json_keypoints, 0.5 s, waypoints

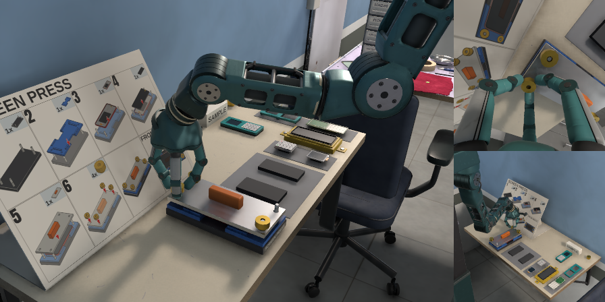R 489 115 905, 0 1 -100, -100 7 0, 25, tips 0 -21 152, 17 10 152, -18 11 152. Base. Camera 118 741 1392, 35 -80 -49, -91 -41 3
{"arm": {"points": [488.7, 114.7, 1025.0, 511.2, 114.0, 905.0, 466.7, 117.0, 905.0], "thumb": [0.0, -21.1, 152.4], "index": [17.0, 9.8, 151.9], "middle": [-18.2, 10.5, 152.1]}, "base": [0.0, 0.0, 0.000]}

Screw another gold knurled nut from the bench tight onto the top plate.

{"arm": {"points": [489.2, 115.3, 1024.4, 494.7, 103.3, 904.3, 483.9, 129.0, 904.5], "thumb": [0.0, -14.2, 149.8], "index": [10.6, 5.8, 149.0], "middle": [-10.2, 5.7, 148.9]}}
